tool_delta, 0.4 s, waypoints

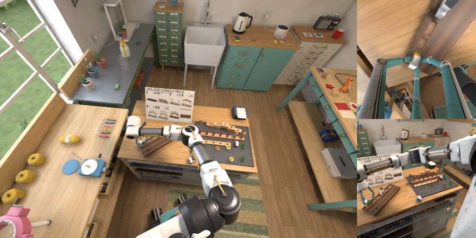R -272 1100 509, 1 100 0, 55 0 -84, 17, tips 0 -20 200, 10 7 200, -10 7 200. Base. Camera 1175, 1 83 56, 100 -1 0

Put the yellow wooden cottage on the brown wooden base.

R499499503500499499485t500507498i499495499m501495499 B500500500
